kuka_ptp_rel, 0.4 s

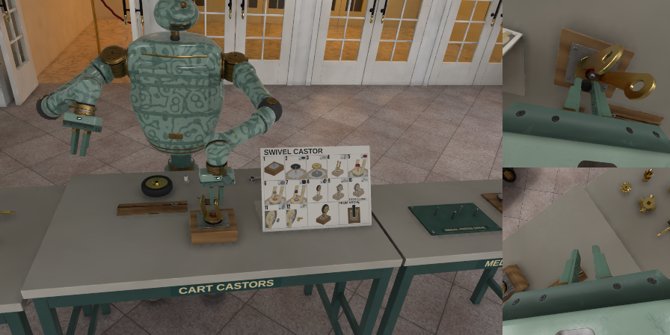R joints 59 43 -43 117 102 -143 -62, 501 -264 284, 45 -15 -88, -27 -96 2, 23. L joints 78 29 -85 75 108 -100 -93, 541 183 129, 1 0 -100, 18 -98 0, 18. Torso joints 421. Base. Camera 1626 210 902, -86 7 -50, 5 100 6

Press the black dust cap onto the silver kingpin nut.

R: PTP_REL {A1 0.03, A2 0.02, A3 -0.03, A4 0.05, A5 0.04, A6 -0.02, A7 0.06}
L: PTP_REL {A1 -1.56, A2 -1.83, A3 1.59, A4 -2.65, A5 -1.18, A6 -0.68, A7 -14.94}
L: GRIP(0.2)
